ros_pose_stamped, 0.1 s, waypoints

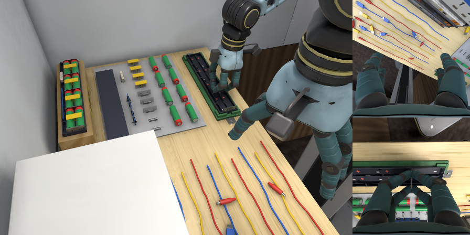R 177 -362 45, 9 -5 -99, 50 87 0, 0, tips 19 -5 130, 19 7 131, -19 6 130, -19 -6 130. L 457 -84 268, 0 0 -100, 0 -100 0, 112, tips 19 66 131, 19 -66 131, -19 -66 131, -19 66 131. Base. Camera 716 -43 561, -51 -46 -73, -68 73 0
right_pose: {position: {x: 0.1770, y: -0.3622, z: 0.0448}, orientation: {x: 0.257, y: 0.965, z: -0.013, w: 0.051}}
right_gripper: {position: 0.0000}
right_thumb: {thumb_x: 0.0186, thumb_y: -0.0047, thumb_z: 0.1303}
right_index: {index_x: 0.0186, index_y: 0.0073, index_z: 0.1307}
right_middle: {middle_x: -0.0186, middle_y: 0.0063, middle_z: 0.1303}
right_ring: {ring_x: -0.0186, ring_y: -0.0058, ring_z: 0.1300}
left_pose: {position: {x: 0.4571, y: -0.0840, z: 0.2678}, orientation: {x: -1.000, y: 0.000, z: 0.001, w: 0.001}}
left_gripper: {position: 0.1117}
left_thumb: {thumb_x: 0.0186, thumb_y: 0.0661, thumb_z: 0.1310}
left_index: {index_x: 0.0186, index_y: -0.0661, index_z: 0.1310}
left_middle: {middle_x: -0.0186, middle_y: -0.0661, middle_z: 0.1310}
left_ring: {ring_x: -0.0186, ring_y: 0.0662, ring_z: 0.1310}
base: {forward: 0.0000, left: 0.0000, turn_left: 0.000}

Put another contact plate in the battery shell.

right_pose: {position: {x: 0.1769, y: -0.3622, z: 0.0447}, orientation: {x: 0.257, y: 0.965, z: -0.012, w: 0.050}}
right_gripper: {position: 0.0005}
right_thumb: {thumb_x: 0.0187, thumb_y: 0.0067, thumb_z: 0.1248}
right_index: {index_x: 0.0186, index_y: -0.0113, index_z: 0.1212}
right_middle: {middle_x: -0.0186, middle_y: -0.0103, middle_z: 0.1214}
right_ring: {ring_x: -0.0186, ring_y: 0.0110, ring_z: 0.1213}
left_pose: {position: {x: 0.4571, y: -0.0840, z: 0.2678}, orientation: {x: -1.000, y: 0.000, z: 0.000, w: 0.001}}
base: {forward: 0.0006, left: 0.0001, turn_left: 0.001}
